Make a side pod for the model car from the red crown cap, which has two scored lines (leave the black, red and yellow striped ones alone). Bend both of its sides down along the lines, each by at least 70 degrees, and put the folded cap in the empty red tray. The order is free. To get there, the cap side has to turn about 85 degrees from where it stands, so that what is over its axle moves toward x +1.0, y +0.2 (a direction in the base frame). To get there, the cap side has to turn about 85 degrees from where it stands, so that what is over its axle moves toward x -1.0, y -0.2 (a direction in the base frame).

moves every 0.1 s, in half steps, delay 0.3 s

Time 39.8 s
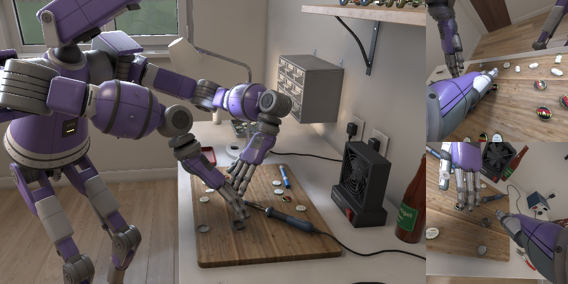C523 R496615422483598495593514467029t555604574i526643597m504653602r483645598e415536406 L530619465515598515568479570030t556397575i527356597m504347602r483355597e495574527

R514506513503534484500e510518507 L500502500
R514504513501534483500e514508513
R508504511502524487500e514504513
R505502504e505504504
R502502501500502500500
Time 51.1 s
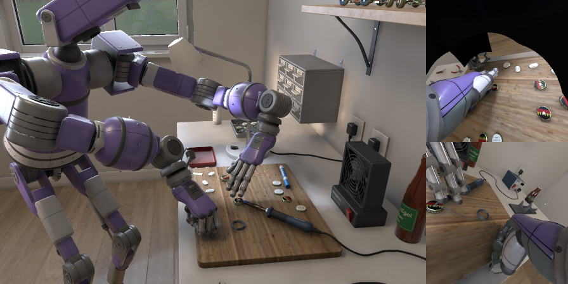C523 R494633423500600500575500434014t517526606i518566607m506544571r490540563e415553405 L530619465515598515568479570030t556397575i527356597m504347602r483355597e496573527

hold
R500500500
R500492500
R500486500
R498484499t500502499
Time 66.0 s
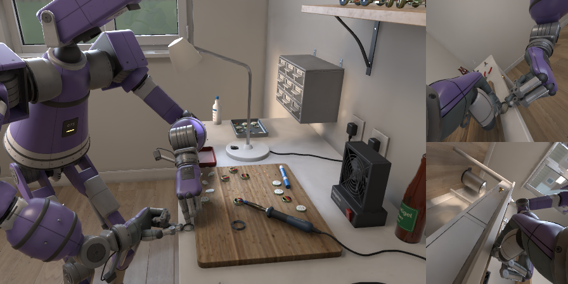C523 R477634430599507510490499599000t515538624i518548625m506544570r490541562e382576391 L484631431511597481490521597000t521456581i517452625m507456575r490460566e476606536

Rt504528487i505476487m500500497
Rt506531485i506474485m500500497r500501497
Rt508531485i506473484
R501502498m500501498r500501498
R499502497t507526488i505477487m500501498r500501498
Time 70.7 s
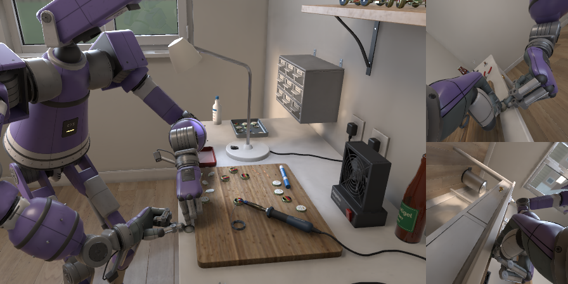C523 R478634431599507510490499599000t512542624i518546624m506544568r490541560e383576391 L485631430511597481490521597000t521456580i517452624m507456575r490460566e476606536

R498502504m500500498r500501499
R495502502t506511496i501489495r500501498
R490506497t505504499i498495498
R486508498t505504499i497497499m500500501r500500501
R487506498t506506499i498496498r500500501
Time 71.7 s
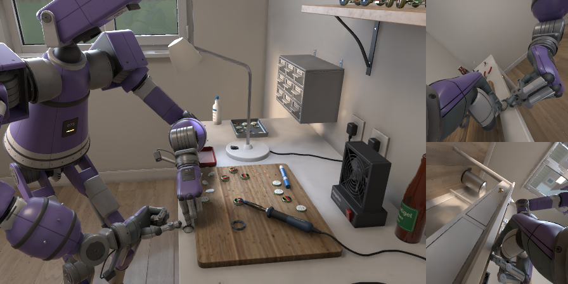C523 R476635432599507510490499599000t508542623i518545624m506544567r490542560e381576391 L485631431511597481490521597000t521456580i517452624m507456575r490460566e476606536

Rm500500499r500500499
Rt505502500m500500497r500501498
Rm500500497r500500497
Rr500500498
Rt505501500i501501501m500500499
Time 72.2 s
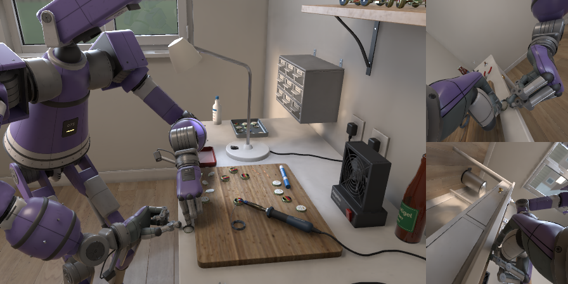C523 R476634431599507510490499599000t509542622i519547624m506544571r490541563e381576391 L485631430511597481490521597000t521456580i517452624m507456575r490460566e476606536

R499502497500502500500m500500499
R499502493499504502500t504500500
R499502488499506502500i500501500
R500502487499508502500
R498502486499508502500
R498500486499506502500i500502500
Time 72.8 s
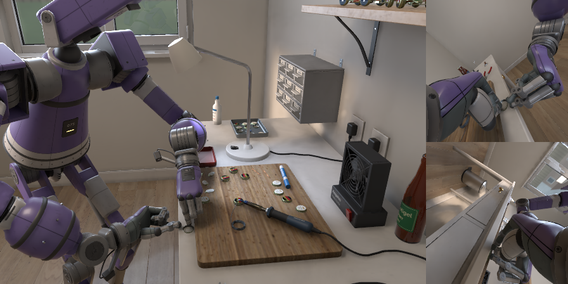C523 R476634431599507509491500600000t510542622i520549625m506544568r490541561e380576390 L485631431511597481490521597000t521456580i517452624m507456575r490460566e476606536

R500500491499504502500
hold
R501500498
hold
Ri501503501
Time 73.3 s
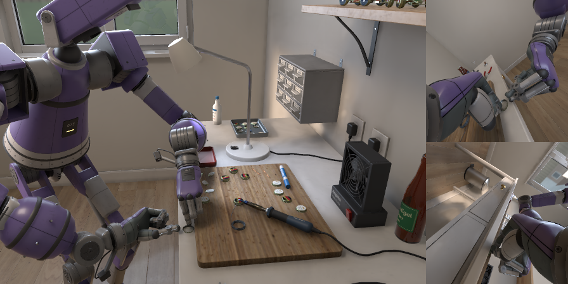C523 R476634428600509503497500600000t510541623i519547624m506544568r490541561e378575390 L485631431511597481490521597000t521456580i517452624m507456575r490460566e476606536

Rt503500500
hold
Rt503500499
Rt503501499
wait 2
R500502500501500503500t503500500
Rt502496501i500507502m500500502r500500502
R500502500501500503500t502491501i500513502m500500505r500500504
R500502500498500504500t502489502i499519503m500500506r500499505
R500502500498500504500t501492501i498520502
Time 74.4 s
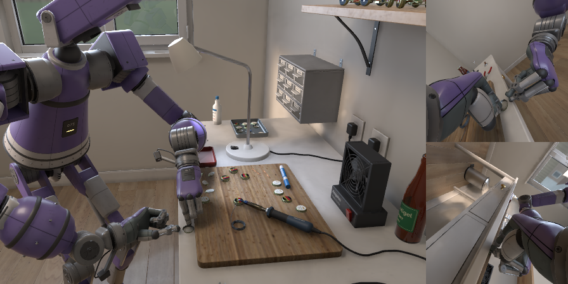C523 R476634428599510503497500600000t511539622i520548625m506544569r490541562e378575390 L485631430511597481490521597000t521456580i517452624m507456575r490460566e476606536

R499502502500500504500t501497501i497518500
Rt501500500i497511496
R500500500
Rt501501500i497502497
Rt501503501i498502501
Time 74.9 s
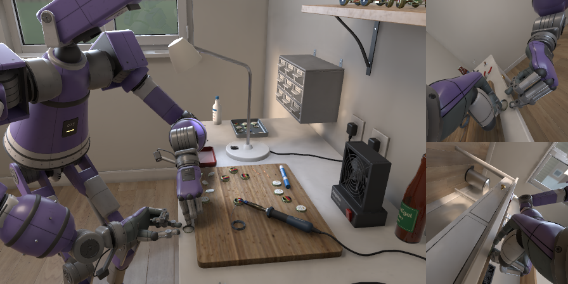C523 R476634428599512503497500600011t513530624i517568626m506544574r490540566e378574389 L485631430511597481490521597000t521456580i517452624m507456575r490460566e476606536

Ri500501502
Rt501503500i501500502
Rt501504500i501497501
Rt501504500i500496500
Ri499495500
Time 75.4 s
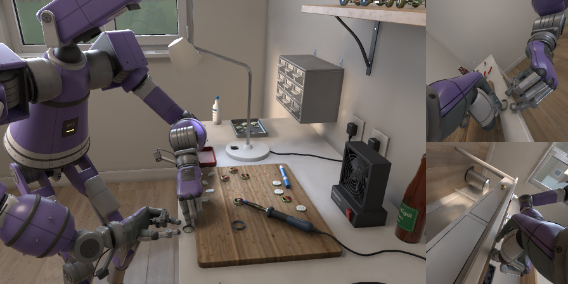C523 R476634427599512503497500600010t514533624i515571626m506544574r490540566e378574389 L485631430511597481490521597000t521456580i517452624m507456575r490460566e476606536

Ri499494500
Rt500501500i500495500
Ri501494500
Ri501494500
Ri500494500
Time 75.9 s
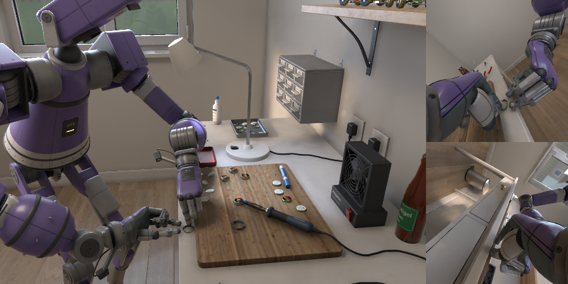C523 R476634427599512503497500600002t515537625i515564626m506544574r490540566e378574389 L485631430511597481490521597000t521456580i517452624m507456575r490460566e476606536

Rt501505499i501496499
Rt502512496i502489496m500500497r500501498
Rt500499500i500499500m499500500r501500500
Rt499496501i499501501
Rm500500501r500500501
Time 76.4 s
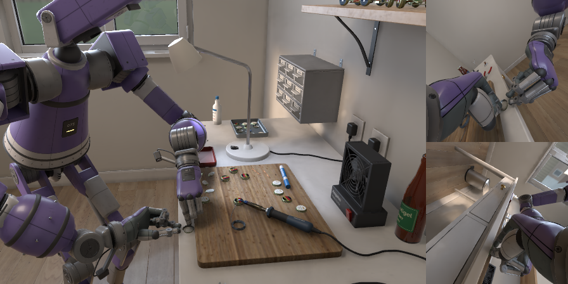C523 R476634427599512503497500600000t516542623i517555625m506544574r490540566e378574389 L485631430511597481490521597000t521456580i517452624m507456575r490460566e476606536

hold
hold
R504502497500490500500 L501500498
R504502495500478500500 L500502496
R507502495500474500500
R507502495500476500500 L502502496
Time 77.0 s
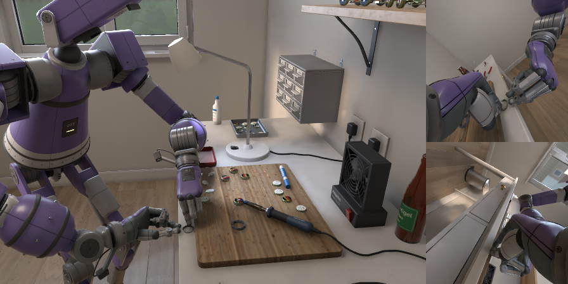C523 R476635427599512506494500600000t515538624i516556626m506544574r490540566e379573389 L485631430511597481490521597000t521456580i517452624m507456575r490460566e476606536

R506502496500484500500 L502502496
R507502499 L500504496
R506500501
R506500501t501500500 L501502498
R508502502 L502502501499498502500
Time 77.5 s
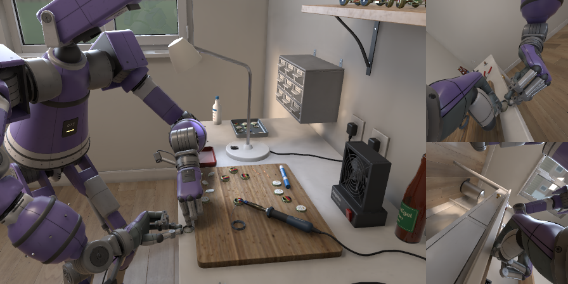C523 R477635427597512523477500597000t514538624i516556626m506544574r490540566e388572392 L485632429511597481490520597000t521456580i517452624m507456575r490460566e476606535

R508502502 L502502501
L502506501500500500500
Ri500499499 L503510499
L502512501
L502510501
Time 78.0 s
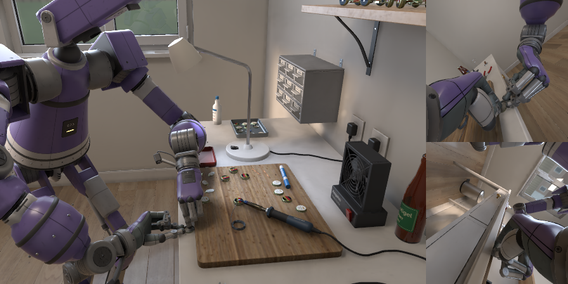C523 R478635427597512523477500597000t514538624i516556626m506544574r490540566e389572392 L485632429511597480489521597000t521456580i517452624m507456575r490460566e476606535

Ri500499500 L502514501
Rt501501500 L502516501
Rt501506498i501495498m500500499r500500499
Rt501508498i501494498m500500497r500500497
hold
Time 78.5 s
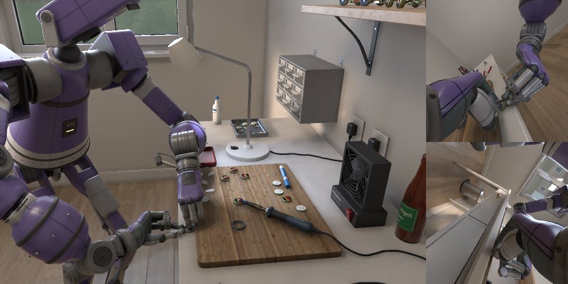C523 R478635427597512522477500597000t515538624i516556625m506544574r490540566e389572392 L485633429511597479489522597000t521456580i517453624m507456575r490460566e475607535

Rm500500497r500500497
Rm500500497r500500497 Li500498501
R508502502m500500497
R512502503m500500497r500501497 Li500497501
R513502504t501506498i501495498m500500497 Li499497501
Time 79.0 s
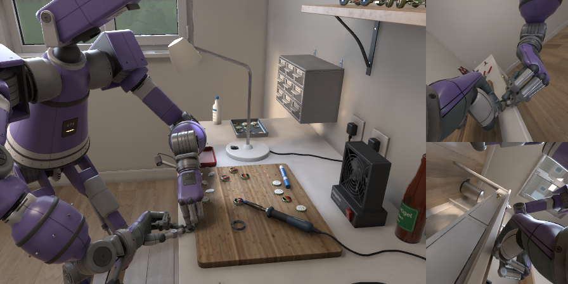C523 R478635427597512522477500597000t514539624i516556625m506544570r490540562e389572392 L485633429511597479489522597000t521456580i517454624m507456575r490460566e475607535

R515502505t501505499i501496499
R518502504t501504499i501497499m500500499
R520502505t501505499i501496499 Li499496501
L500516500
Rt501504499i500496499m500500501
Rt501503499i500497499r500500501 Li499496501
Ri500498499m500500502
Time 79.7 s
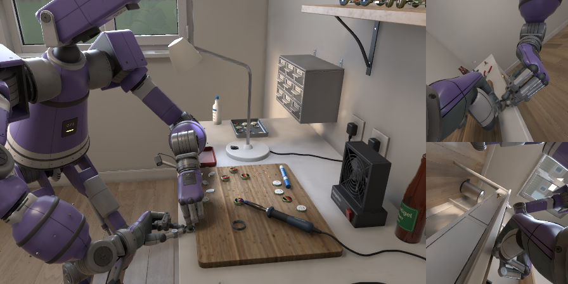C523 R479635427597512522478500597000t514539624i516556625m506544566r490541559e390572392 L486633429511597480489522597000t521456580i517452624m507456575r490460566e475607535

Rt501502499i500499499m500500502r500500502 Li499495501
R510502503i500499500m500499503r500499502 L501510503
R507502503t502506498i501495499m500499501 L501506503
R505502503t501507498i501493498 L501500503
R504502502m500500499r500501499 L501494503
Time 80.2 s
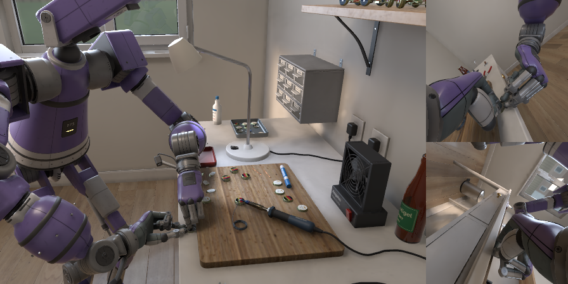C523 R479635427597512522477500597000t514538624i516556625m506544569r490541561e390572392 L486633429511597480489522597000t521456580i517452625m507456575r490460566e475607535

Rm500501499 L502482501
Rm500501498 L502470501i500499501
Rr500500499 L502464501i500499500
L502468501i500501500
Rm500500499r500500498 L501480498
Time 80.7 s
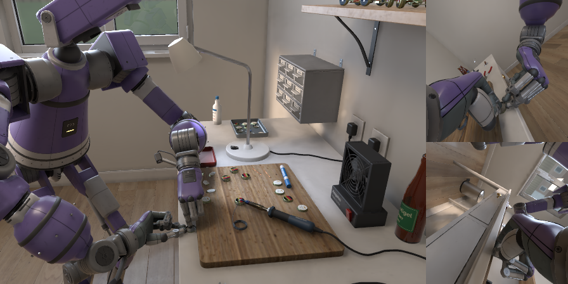C523 R479635427597512522477500597000t514539624i516556625m507544568r490542561e389572392 L486630429511597480489521597000t521456580i517451625m507456575r490460566e477606534

Li500502499
Rm500500498 Li500501500
Rr500501499
hold
Rm500500499 Lt507493504i499485503m499500505r500500501
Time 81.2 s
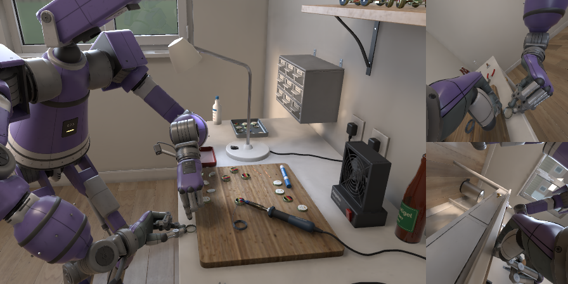C523 R479635428597512523477500597000t514539624i516555625m507544566r490542559e389572392 L486625429511597481489521597000t521456580i517452625m507456575r490460566e478604533

Lt520479508i499452502m498492529r500501516
Lt530465506i502424487m497449550r497475548
Lt529458497i506423470m498405531r494423547
Lt517458484i509453474m500405500r493402518
L502500501i508480484r496423488
Lt497487489i505494494
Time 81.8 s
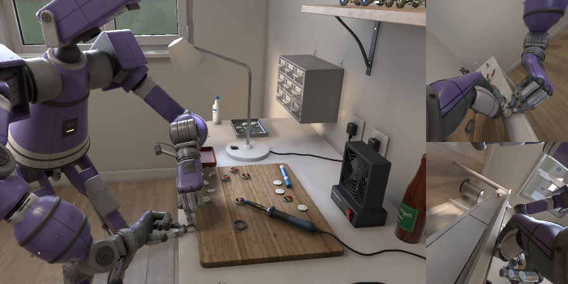C523 R479635428597512523477500597000t514539624i516555625m507545565r490542558e389572392 L486625429511597481489521597014t551424590i518379616m503409627r487436614e478604533

Lt498500501i503501501m501500500r500491492
Lt497509511i502512510m500549519r501522513
Lt491516517i503519516m500597499r504577512
Lt480520516i502522516m501597458r507600474
Lt480516510i502516510m502558442r506573441
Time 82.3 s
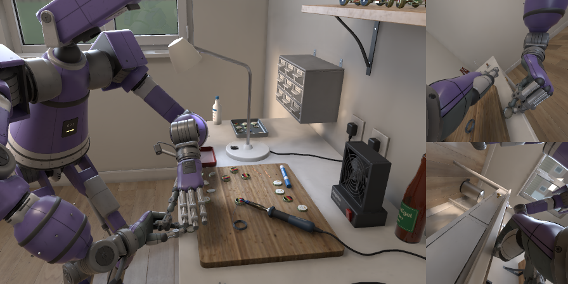C523 R479635428597512523477500597000t514539624i516555625m507545565r490542558e389572392 L486625429511597480489521597025t557398575i527360601m505355610r483360603e478604534

Li500511506
Lt493503500i500508503m500501487
Lt498502501m500500494r500499494
L501502503m500499495r500500498
Rr500500499 L504508515502500505500t500502501
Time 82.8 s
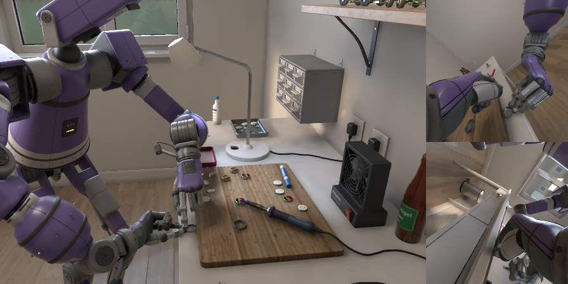C523 R479635428597512522477500597000t514539624i516555625m507545565r490542558e389572392 L486625429511597480489521597000t534420594i529388620m506461569r490462561e478604534

L506516529501502512500
Ri501495498 L508520535500502513500
L507522537502502514500
L507520537503502512500
L509520537503504512500
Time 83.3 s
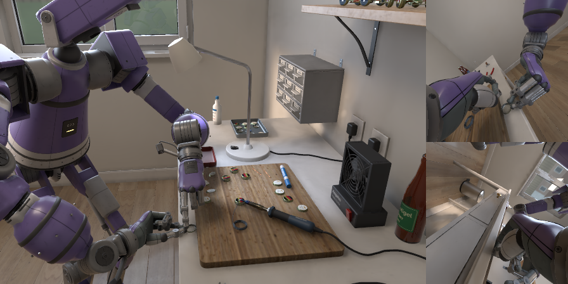C523 R479635428597512523477500597000t514539624i516555625m507545565r490542557e389572392 L486628434505598481489519597000t533422595i529391621m506460564r490462559e478604539

Rr500500501 L510520536502504514500
Rm500500501 L507520532503502512500
Rr500499502 L503514521
L503504508501500503500
hold
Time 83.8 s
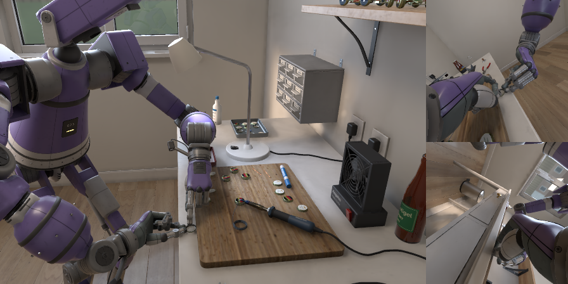C523 R479635428597512523477500597000t514540624i516556625m507545565r490542558e389572392 L488633444493598483489516598000t533422595i529391621m506460564r490462559e479602548

hold
L500508500496500503500
L500514500496500505500
L502518501496500505500
L502518501495500502500
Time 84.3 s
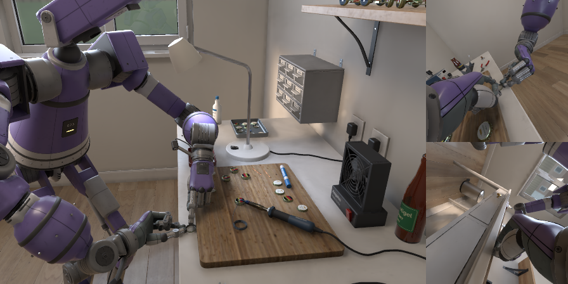C523 R479635428597512523477500597000t514540624i516556625m507545566r490541559e390572392 L488634445491598483489516598000t533422595i529391621m506460564r490462559e478603549

L500516500497502501500
L498514499
L498514499
Rm500499501 L498516499
L498520499502500501500i499501501
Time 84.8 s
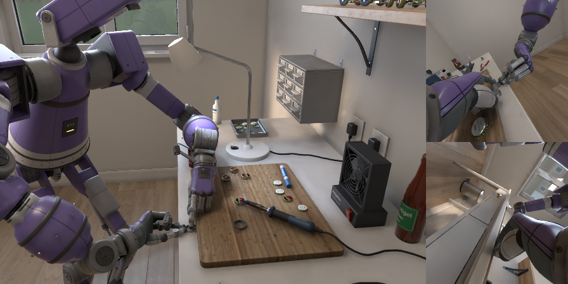C523 R479635427597512523477500597000t514540624i516556625m507545566r490541559e389572392 L488638445488597480490519598000t533422595i529390621m506460564r490462559e477604550

L498524499
L497526501m500499501
hold
Li498501500
hold
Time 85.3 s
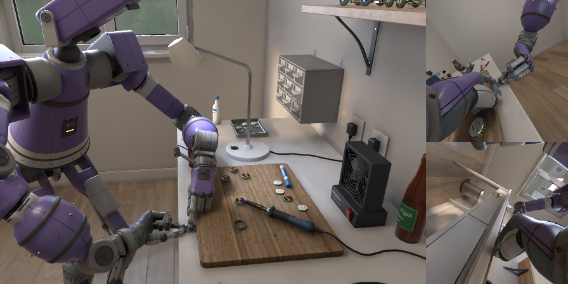C523 R479635428597512522478500597000t514540624i516555625m507544567r490541559e389572392 L488638444489597477490522597000t533422595i530390621m506460563r490462559e476604550

L497526501m500499502
L496530500
L496534500505500503500
R508502502 L494538499i498501501m499499503
R513502502 L494542499506500505500
R516502503
R519502502 L492542498m500499504
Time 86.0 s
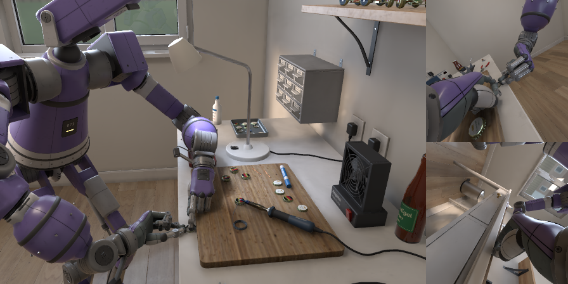C523 R479635428597512522478500597000t514539624i516555625m507544567r490541559e390572392 L488638444490596475490524597000t533422595i529390621m506460562r490462559e476605551

R522502504
R526502506r500500501 Lm500499505
Rm500500501 Lm500498505
Ri501495499 Li499500500
hold
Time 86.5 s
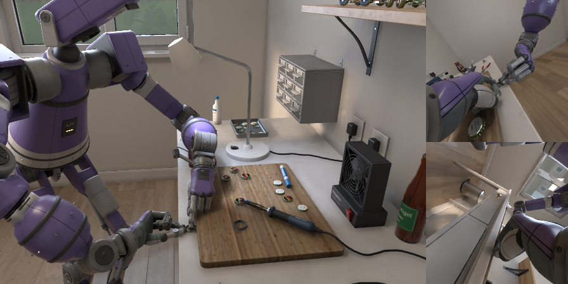C523 R479635428597512522477500597000t514539624i516555624m507544567r490541559e390572393 L488638444490596474489525596000t533422595i529391622m505460562r490462559e475605551

Li499499500m500498505
hold
R527502504 Li499499499m500497506
R529502505 L493542497509502504500i499498499
R531502504m500500499r500500499 Li500499499
R533502505
Rm500501498 Lm499498505
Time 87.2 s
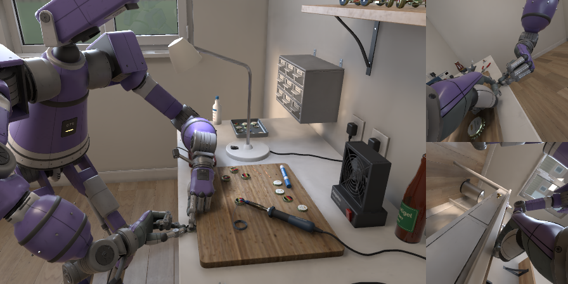C523 R479635428597512522477500597000t514538624i516554625m507544568r490541560e390572393 L487638444491596473489526596000t533422595i528390621m506460563r490462559e475605551

Rr500501499 Li501501500
R529502505
Rm500500499r500501499
Rt502506498i501496498r500500499
Ri501496499 L492542498508496506500m500499504
L491542496508490506500
R529502505t502507498i501495498r500500501 L491542496506488505500
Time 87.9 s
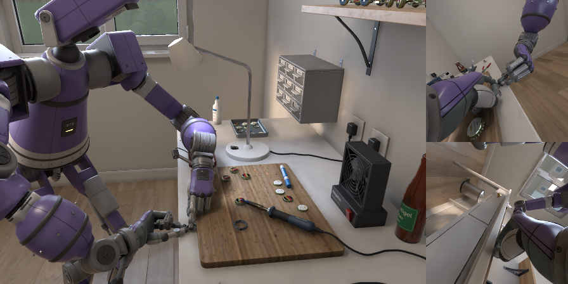C523 R480635428597513523477500597000t514538624i516555625m507545566r490543558e391572393 L488638444491596473489526596000t533422595i529390621m505459564r490462559e475605551

R531502504m500500501 L491542496506488505500i499500501
Ri501494498m500500502r500499502
R531502506 Lm500499503
Rm500499502r500499502 Li498499500
hold
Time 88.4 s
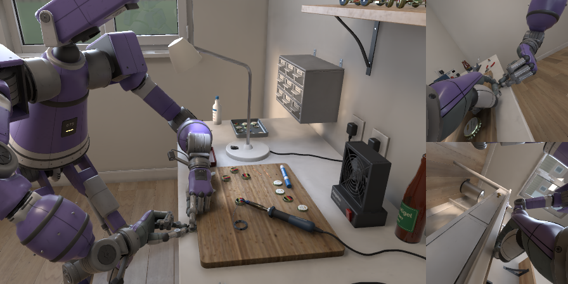C523 R480635428597513523477500597000t514537624i516557625m507544566r490542559e391572393 L487638443494595470479528594000t533422595i530391622m505459565r490462559e472608552

Rm500500502 L496542498511500505500i498498499
Lm500501502
hold
R531502506 L494542499i498497499
R532502507 Lm500501502
R534502507 Lm500502501
R537502507 Li497497499
hold
Li498496498
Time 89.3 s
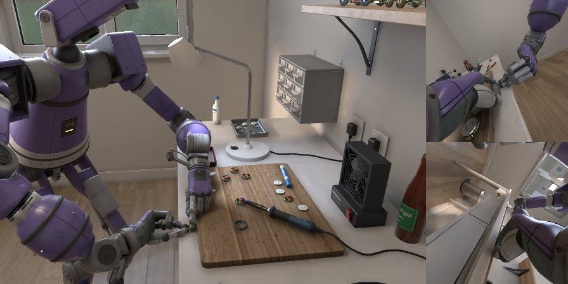C523 R480635428597513522477500597000t514537624i516556625m507544569r490541561e391572393 L487638443494595469479529593000t533422595i529391622m506459565r490462559e471608552

Li499496498m500502500
Li500496498
Li500497499
Li501496499
R526502506 Li501499500m500501500
R520500505 Li501502501
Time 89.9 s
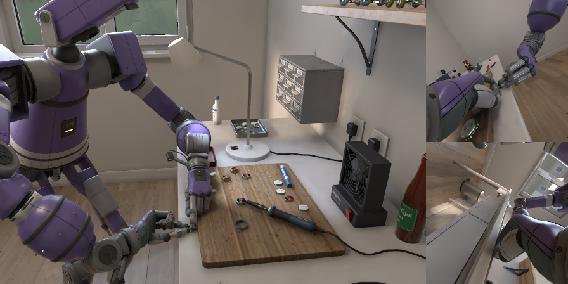C523 R481635428597513522477500597000t514537624i516556625m507544569r490541561e391573393 L487638443494595469479529593000t533422595i527391621m506460565r490462559e471608552

R512500503 L494536504508502506500i501503501
R504502500 L496524505505502504500
R503502499 L497514505503500504500
L497502505499500502500m499499499
Rm500500499 L500490504
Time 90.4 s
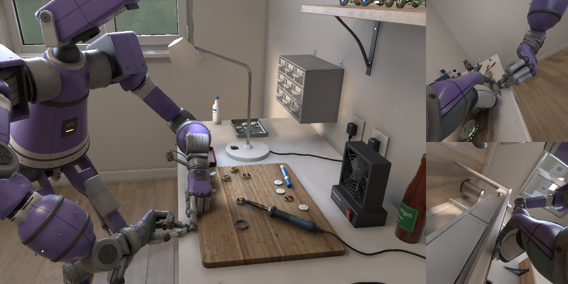C523 R481635428597512522478500597000t514538624i516556625m507544569r490541561e391572393 L487638442494595470479528594000t533422595i529390621m506461565r490462559e472608552

L501478503
Ri501495498 L503470499500500500500
R500502500t501505499i501494498m500500499r500500499 L500470500m501500500
Rt501506498m500500498r500501498 L511470501507502503500
Rt501507497i501492497m500500497 L529474505518504509500
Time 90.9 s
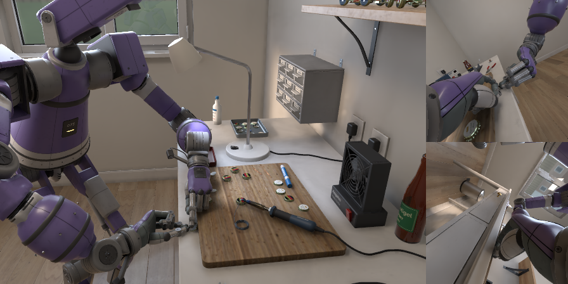C523 R481635428597512522477500597000t515542623i517554624m507544568r490541561e391572393 L487634443493595469479529594000t533422595i529390621m505460564r490462559e472607553

Rt500502499i500497499r500501497 L543476507525508512500
Rt500499500i500499500r500500499 L548482507529508514500
Rt501503499i501496498 L548484505530508512500
Rt501506498i501493497 L548488505530508512500
Rt501506499i501494498m500500498r500501499 L544492506527508513500
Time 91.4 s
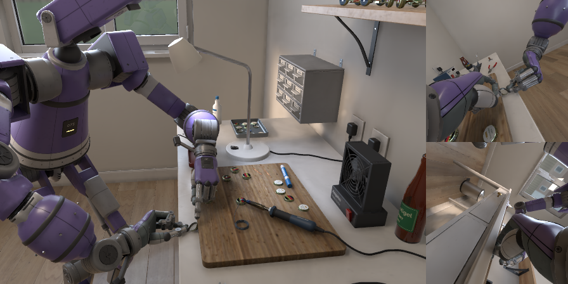C523 R481635428597512522477500597000t515542623i516554625m507544566r490542558e391572393 L494628445485598486482511598000t533422595i529390621m506460564r490462559e481600546

Rt501508497i501492497 L536498504522506510500
Rt501511496i502489496 L526506501517504506500
Rt501508497i501491497m500501499r500500499 L515514501510502503500
Rt501505498i501493497 L508514502504502502500
Rt501504499i501495498r500500499
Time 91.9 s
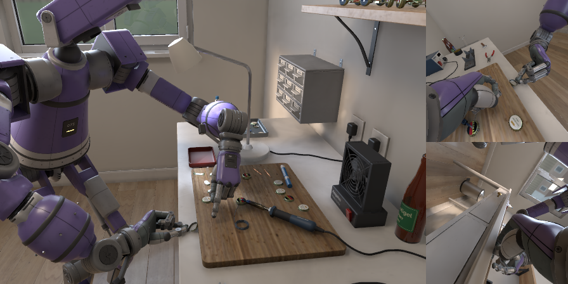C523 R481635428597512522478500597000t515543623i516553624m507544564r490543557e391572393 L504626447475597508488489599000t533422595i529390621m506460564r490462559e488591534

Rt501496501i500502500m500500501r500500501
Rt500499500i500499500m499499503r500499503
Rt501503499i501496499
Rt501507498i501493498m500499501r500500501
Ri501492497m500500499r500501498
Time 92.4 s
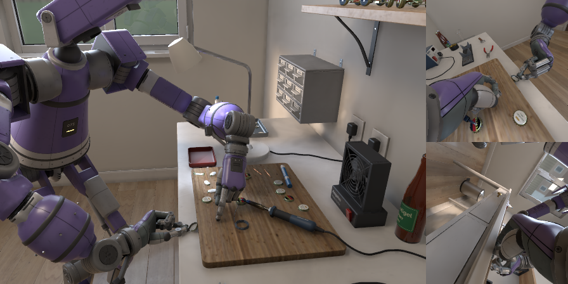C523 R481635428597512522478500597000t515541623i516554624m507545564r490543557e391572393 L505628447474596511490486598000t533422595i529390621m506460564r490462559e488591532

Rt500502499i500497499m500501498
R496502498i500498499m500500499r500500499
R492502498t501500500i500499500m500500501r500499501
R490502497m500499502r500499502
R490502497t501505499i501495498
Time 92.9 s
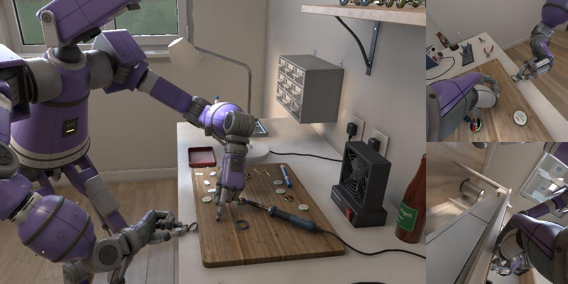C523 R481635428597512522478500597000t515542623i516554625m506545564r490543557e391572393 L505628447474596511489486598000t533422595i529390621m506460564r490462559e488591533

Rm500500499r500500499
Rt501503499i501497499r500500499
Rt500501500i500498500m500501500
Rt501500500i500499500m500500502r500500502
R501502498t500499500i500499500m500499503r500499503
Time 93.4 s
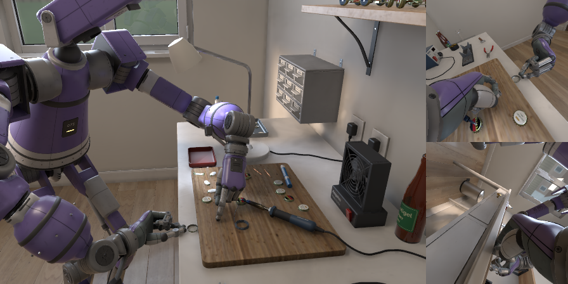C523 R479635428597512522478500597000t515542623i517553624m506544565r490542558e389572392 L505628447474596511489486598000t533422595i529390621m506460564r490462559e488591533

R503502495500492500500t500499500m500499503r500499503 L501504498
R505502494500484500500t500499500i500500499m500499503r500499503 L501506498
R506502492500482500500i500500499m500500503 L498510499503500499500
R508500493500484500500t501499500r500500502 L498510499504500500500
R506500496500488500500t501501500i501497500m500500502r500500502 L496514500506502501500
R507502499t501506498i501493498m499500500r500500501 L496518500506502501500
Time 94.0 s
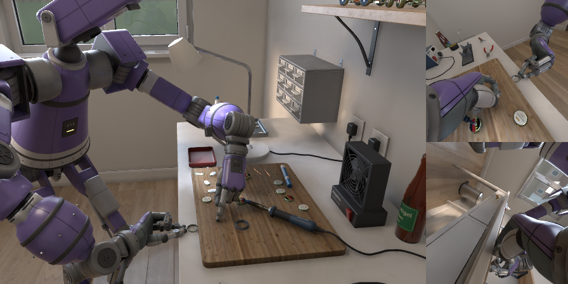C523 R480635427595512529470500596000t515540624i516555625m506543569r490541562e394572394 L505628447474596511489486598000t533422595i529390621m506460564r490462559e488591532

R508502502t501509497i502490497m500500497r500500497 L493524501509502500500
R510502503498504499500t501506498i501494498r500500497 L493528501511502501500
R509502504498510499500t500501500i500499500m500500497 L491532500513502502500
R508502506500516500500r500501499 L491534500515502501500
R507502508500518500500t501500500m500500501r500501500 L493536501515504501500i500500501
